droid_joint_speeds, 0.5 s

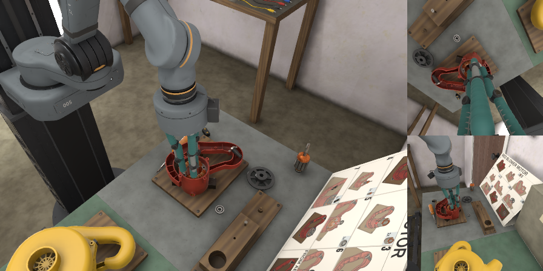R joints -14 13 13 120 -13 47 -15, 540 39 117, 11 -1 -99, 8 -100 1, 20. Torso joints 746. Camera 825 -267 670, -43 53 -73, 77 64 2

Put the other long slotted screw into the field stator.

[0.04, -0.07, 0.47, -0.61, 0.01, -0.10, 0.07, 0.84, 0.000]
